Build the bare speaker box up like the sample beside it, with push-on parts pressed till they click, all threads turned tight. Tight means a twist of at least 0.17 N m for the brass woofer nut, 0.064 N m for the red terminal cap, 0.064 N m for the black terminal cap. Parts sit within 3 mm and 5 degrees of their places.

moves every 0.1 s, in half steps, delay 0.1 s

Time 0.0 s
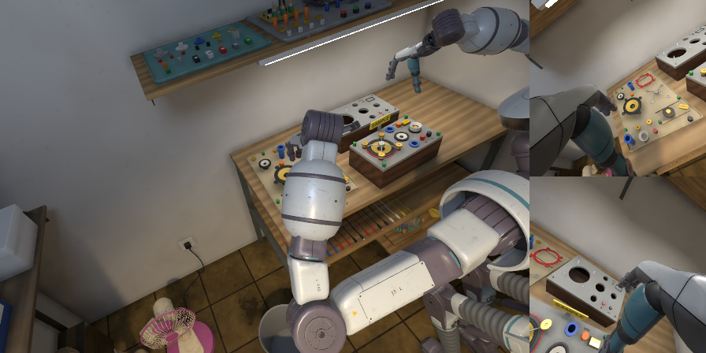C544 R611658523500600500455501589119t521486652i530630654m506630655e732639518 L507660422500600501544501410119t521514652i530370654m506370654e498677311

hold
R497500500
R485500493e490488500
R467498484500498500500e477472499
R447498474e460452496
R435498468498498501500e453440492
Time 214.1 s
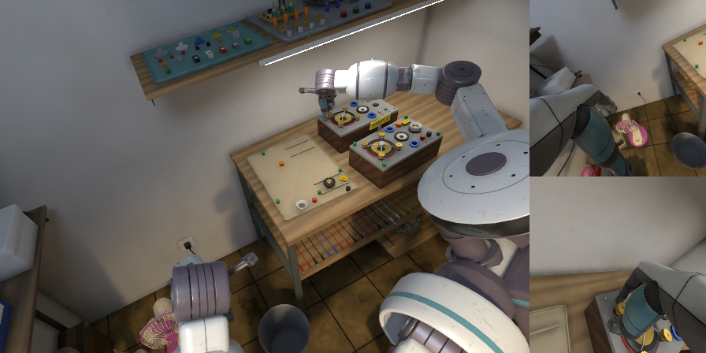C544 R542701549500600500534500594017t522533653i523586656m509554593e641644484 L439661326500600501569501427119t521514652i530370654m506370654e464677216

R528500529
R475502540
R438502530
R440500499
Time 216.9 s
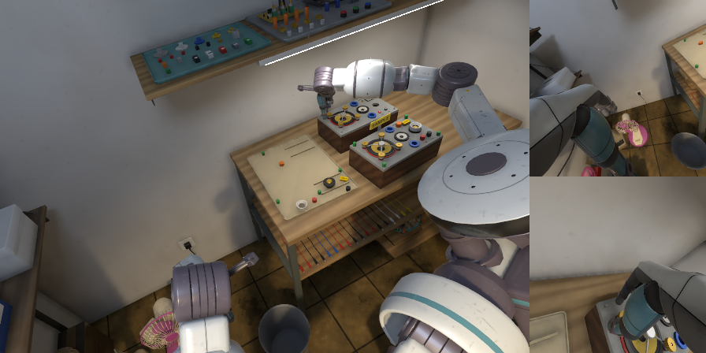C544 R539701552500600499534500594016t521532654i523583655m509554593e638645485 L439661326500600500569501427119t521514652i530370654m506370654e464677216

R561498469
R559500500
R528500529
R475502540e465496503
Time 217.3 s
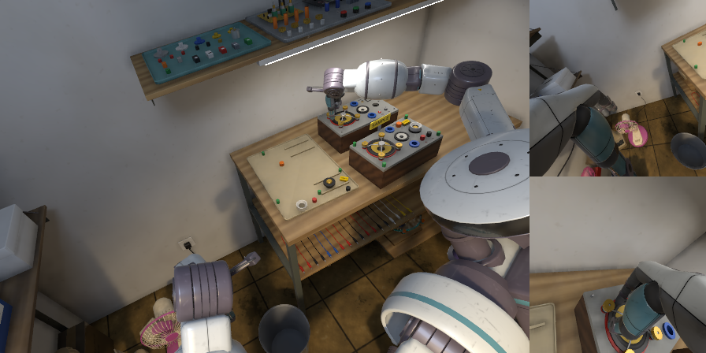C544 R549700549500600500534500594016t522533653i523583655m509554593e648645484 L440660326499600501569501427119t521514652i530370654m506370654e464677216

R439502531e429492507
R440498499e444490504
R470498472
R524500461
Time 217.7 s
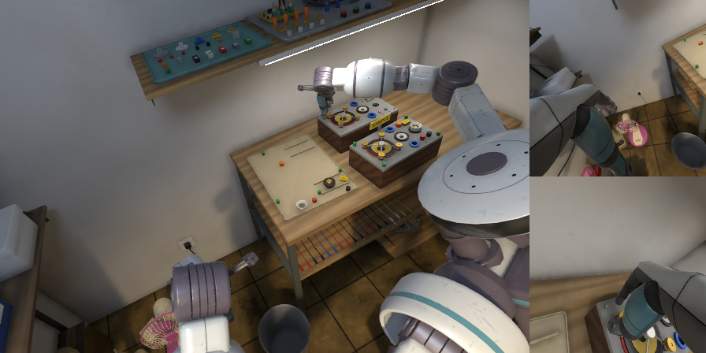C544 R539701552500600499534500594016t521532654i523583655m509554593e638644484 L439661326500600500569501427119t521514652i530370654m506370654e464677216

R562498470
R560498501
R528500529
R475502540e461492504
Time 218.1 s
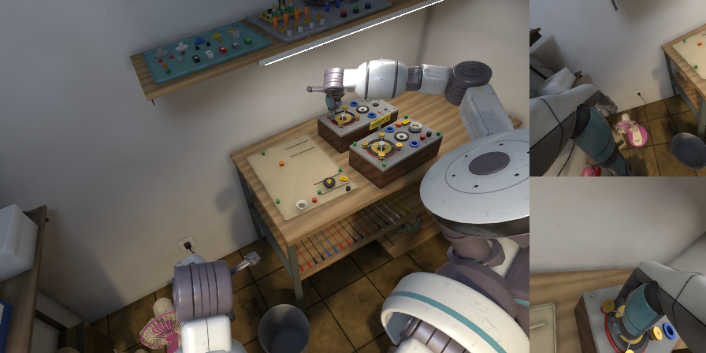C544 R549700550500600500534500594016t522533653i523583655m509554593e648645484 L440660326499600501569501427119t521514652i530370654m506370654e464677216

R438504530
R440498499
R470500472
R524498461
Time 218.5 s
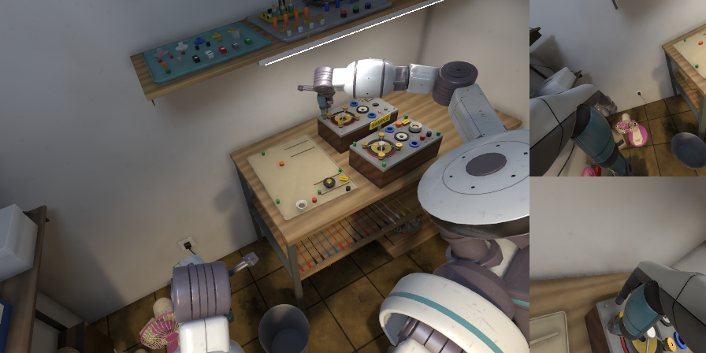C544 R539701552500600499534500594016t521532654i523583655m509554593e638644484 L439661325500600500569501427119t521514652i530370654m506370654e464677216

R562498470
R560498501e551502496
R528500529e513496498
R475500540e465494503
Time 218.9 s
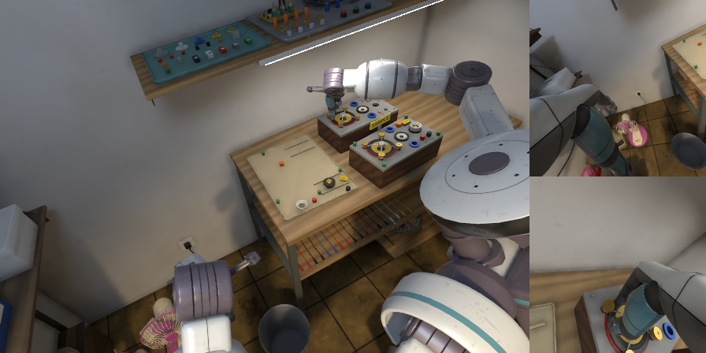C544 R549700550500600500534500594016t522533653i523583655m509554593e648645484 L440660326499600501569501427119t521514652i530370654m506370654e464677216

R438504530e431500507
R440500499e446496504
R470502472e481498501
R524498461e536496496
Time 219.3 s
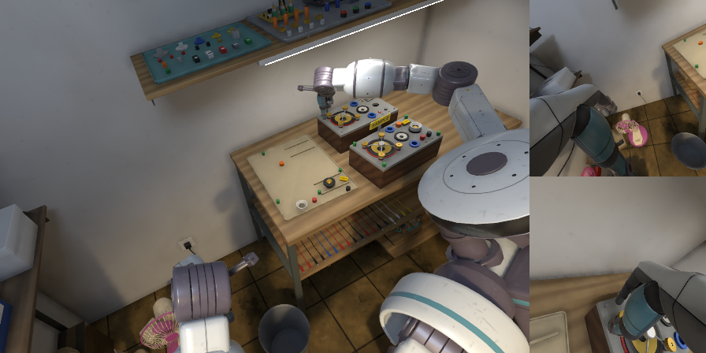C544 R539701552500600499534500594016t521532654i523583655m509554593e638644484 L439661326500600500569501427119t521514652i530370654m506370654e464677216

R562498470
R560498501
R528500529
R475500540
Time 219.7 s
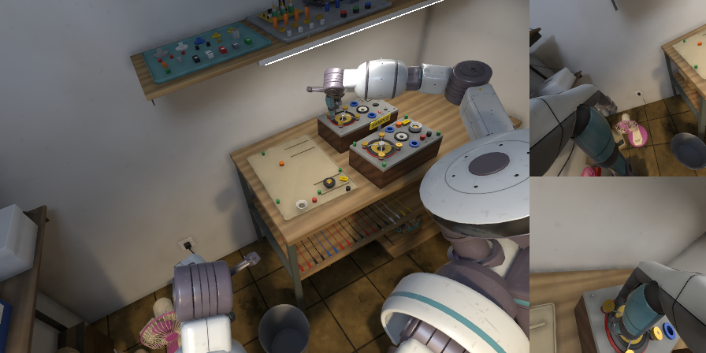C544 R549700550500600500534500594016t522533653i523583655m509554593e648645484 L440660325499600501569501427119t521514652i530370654m506370654e464677216

R438502530
R440502499e444490504
R470500472t505506499
R524498461t501502500
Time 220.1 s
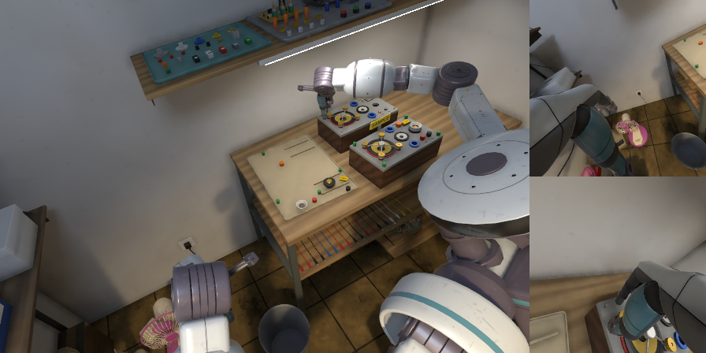C544 R539701553500600499534500594016t521532654i523583655m509554593e638644484 L439661326500600500569501427119t521514652i530370654m506370654e464677216

R558498468
R539500499
R496500522
R477500524
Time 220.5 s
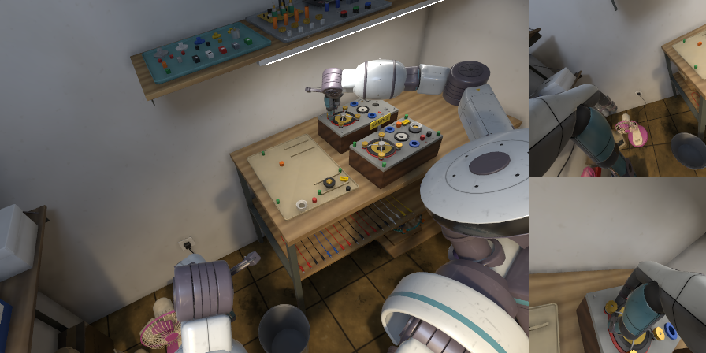C544 R546700549499600500534500594015t522533654i523583655m509554593e646645484 L441660326499600501569501427119t521514652i530370654m506370654e464677216

R487502509
hold
hold
hold
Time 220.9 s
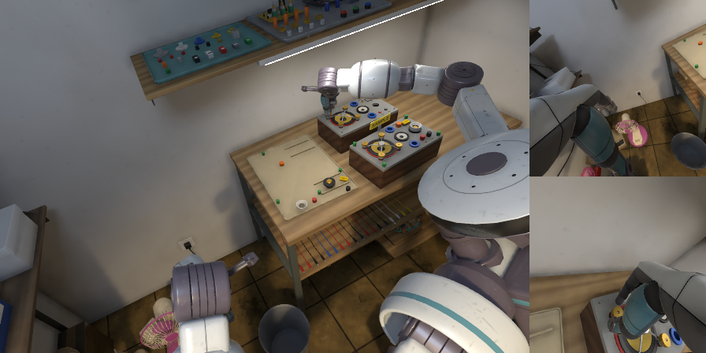C544 R543700551500600500534500594015t522533654i523583655m509554593e643645484 L440660326500600501569501427119t521514652i530370654m506370654e464677216

hold
R497502502
hold
hold
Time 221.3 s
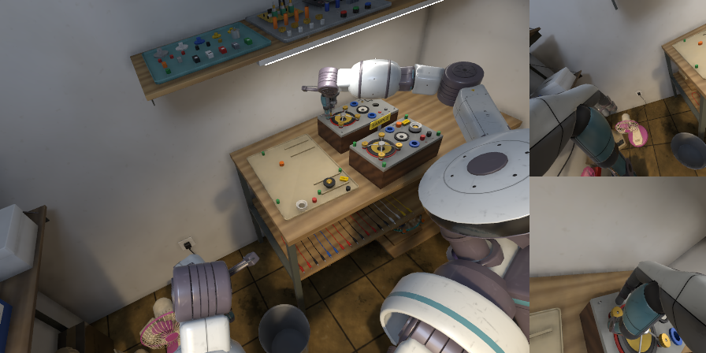C544 R543701551500600500534500594015t522533654i523583655m509554593e643645484 L440661326500600501569501427119t521514652i530370654m506370654e464677216

R500500500
hold
Rt499500499
R500496500e499490498
R500486500
R500472500
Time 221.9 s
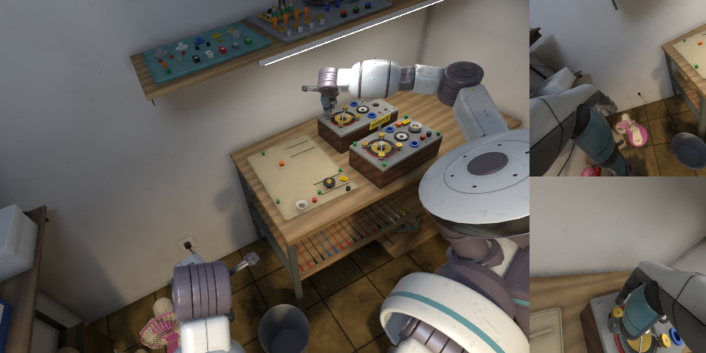C544 R543701551500600500534500594015t521533653i523583655m509554593e642644484 L440660326500600501569501427119t521514652i530370654m506370654e464677216

R500464500
R499460491500496500500i500498499
R494462477500490500500t500501501i500499500
R488470459500480500500
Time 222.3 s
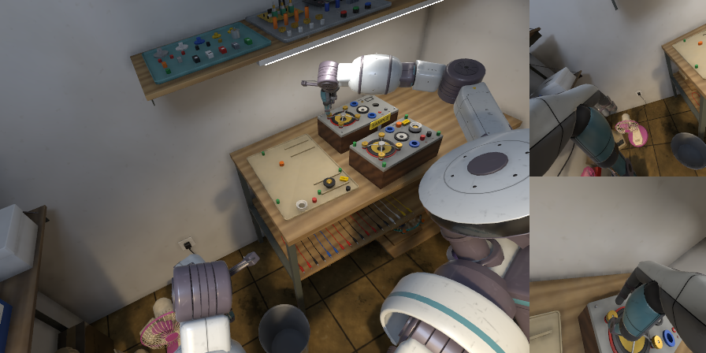C544 R543694551500600500533500594015t521533653i523583655m509554593e643642484 L440660326500600501569501427119t521514652i530370654m506370654e464677216

R481482440500472500500e530488493
R479494426500466500500
R477500423500464500500
R477508423499464498500
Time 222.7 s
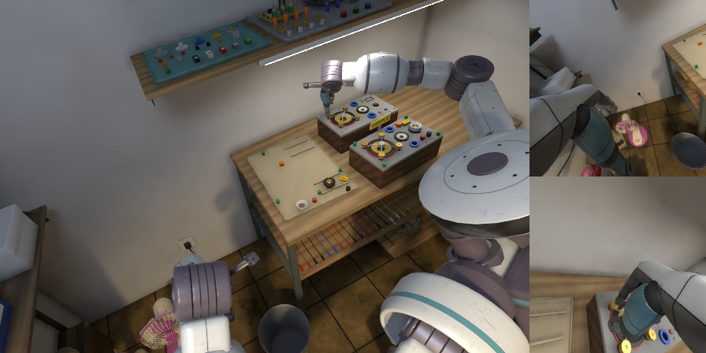C544 R540689539500600501515499599014t521534654i523582655m509554593e648640483 L440660326500600501569501427119t521514652i530370654m506370654e464677216

R477512423497462500500e526502496
R476514421498462501500
R476514421498464501500
R477518423498464501500
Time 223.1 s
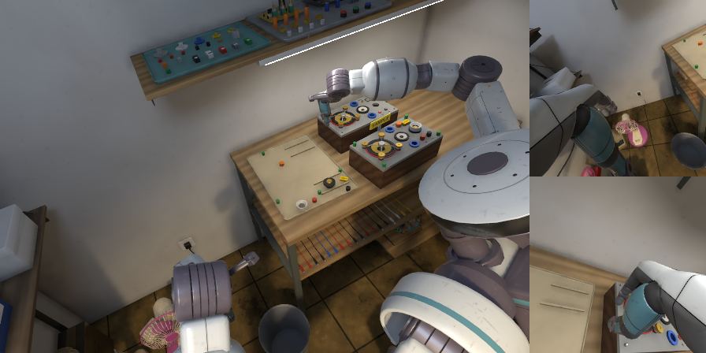C544 R535691523500600501488499599014t521534654i523582655m509554593e653641482 L440660326500600501569501427119t521514652i530370654m506370654e464677216

R477520423497462500500
R477520423497462500500e513504498
R476518421498464501500e509504499
R476520421498464501500e507506500
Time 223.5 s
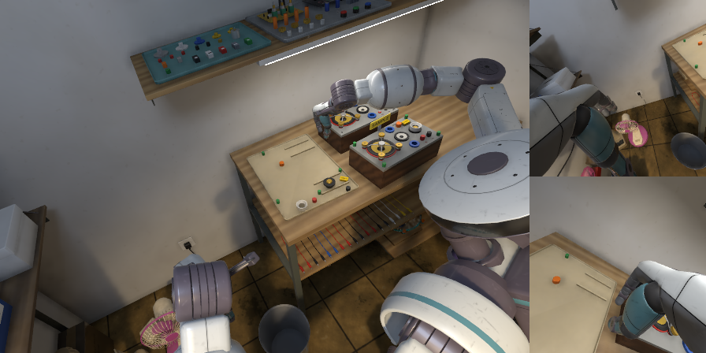C544 R530695506501600501461500592014t521534654i523582655m509554593e656643482 L440660326500600501569501427119t521514652i530370654m506370654e464677216

R477522423498464501500e503508500
R475522424498464501500e501508502
R475524424497462500500e497508502
R476526421497462500500e495510503
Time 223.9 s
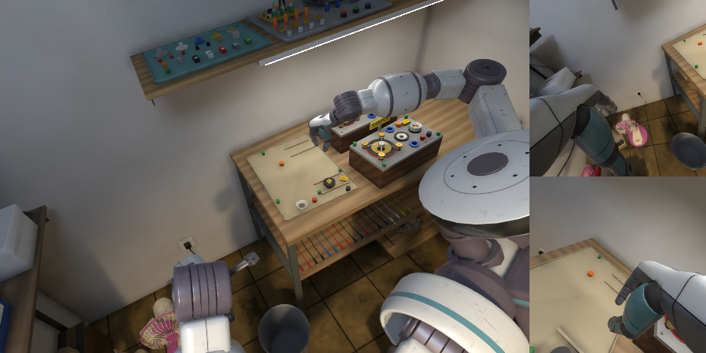C544 R525699490500600501439499579014t521534654i523582655m509554593e657644482 L440660326500600501569501427119t521514652i530370654m506370654e464677216

R477528423498464501500e491514504
R477526423498464501500e488508504
R477528423498464501500e483510504
R475532424497464500500e479508505
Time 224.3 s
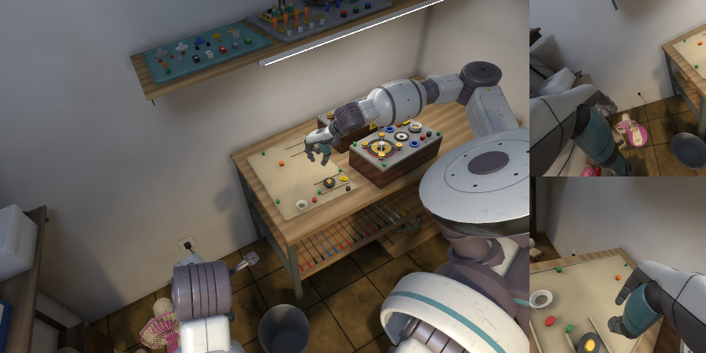C544 R520704473500600501419500559014t521534654i523582655m509554593e655646483 L440660326500600501569501427119t521514652i530370654m506370654e464677216

R475534424497462500500
R475538424498464501500
R476542426498466501500
R484546443498472501500
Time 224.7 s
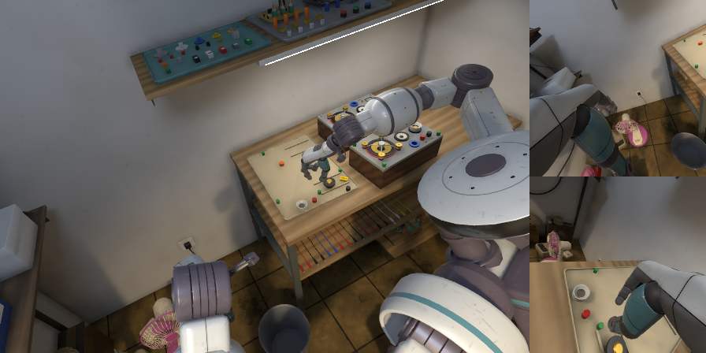C544 R515712457500600500407500536014t521534654i523582655m509554593e649648484 L440660326500600501569501427119t521514652i530370654m506370654e464677216

R492546471e488516504
R497536492498496501500
R499518498
hold
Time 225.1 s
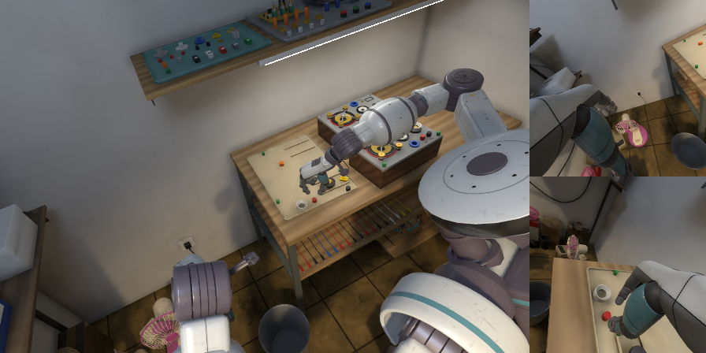C544 R512720449500600500403500523014t521534654i523582655m509554593e645652485 L440660326500600501569501427119t521514652i530370654m506370654e464677216

hold
hold
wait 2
R501498502
hold
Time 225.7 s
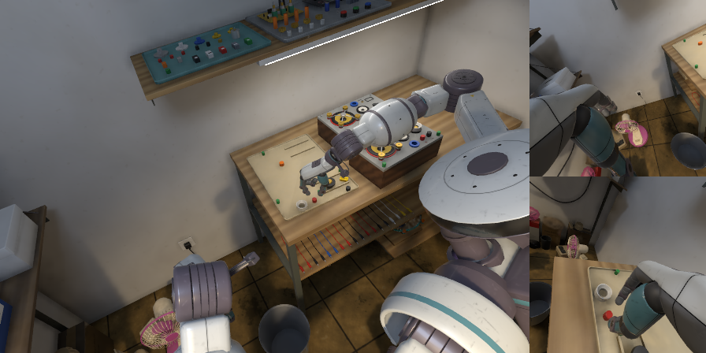C544 R512721449500600500403500523014t521534654i523582655m509554593e645652485 L440660326500600501569501427119t521514652i530370654m506370654e464677216

hold
hold
R499514496499498498500
R498528494500498497500
R499534496
